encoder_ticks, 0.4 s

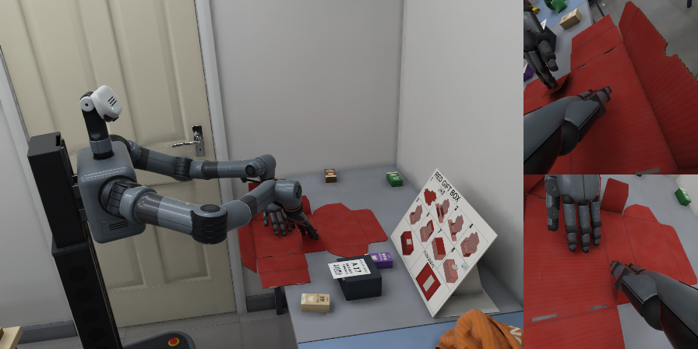R joints 64 68 -70 100 83 -66 15, 584 -241 840, -34 -20 -92, 79 48 -39, 29, tips 58 103 74, 33 143 95, 6 154 99, -22 144 97. L joints 54 20 -45 78 61 -86 -35, 597 5 807, 0 32 -95, -5 95 32, 28, tips 58 -103 74, 33 -142 97, 6 -152 103, -22 -144 97. Torso joints 582. Base. Camera 72 -1518 1770, 29 86 -43, 93 -35 -8
2773,2823,1250,3187,2987,1296,2219,29,58,103,74,33,143,95,6,154,99,-22,144,97,2660,2271,1541,2933,2747,1070,1652,28,58,-103,74,33,-142,97,6,-152,103,-22,-144,97,582,0,0,2048

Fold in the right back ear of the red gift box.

2762,2957,1313,3378,3040,1316,2266,29,57,103,74,33,143,97,6,153,100,-22,144,97,2677,2256,1519,2893,2738,1054,1656,12,58,-103,74,34,-143,96,6,-139,114,-22,-144,98,581,0,0,2047
